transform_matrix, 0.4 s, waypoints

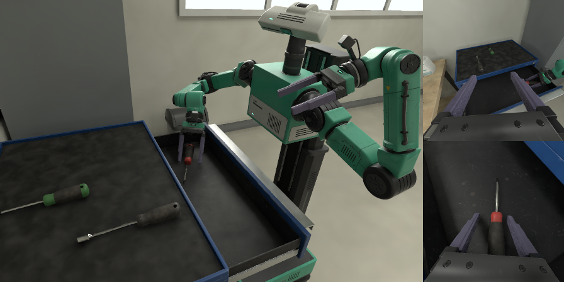R 404 -48 868, 32 55 -77, 87 -50 0, 64. L 284 265 1220, 86 -28 -42, -29 -96 4, 80. Camera 733 732 1475, -40 -75 -52, -90 43 6
right matrix: 0.382 0.866 0.322 0.404 0.669 -0.500 0.550 -0.048 0.637 0.005 -0.771 0.868; gripper: 0.064
left matrix: 0.416 -0.291 0.862 0.284 -0.086 -0.956 -0.282 0.265 0.905 0.043 -0.422 1.220; gripper: 0.080

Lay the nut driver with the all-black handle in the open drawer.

right matrix: 0.384 0.864 0.327 0.404 0.662 -0.504 0.555 -0.049 0.644 0.004 -0.765 0.922
left matrix: 0.461 -0.245 0.853 0.330 -0.079 -0.969 -0.235 0.267 0.884 0.041 -0.466 1.196
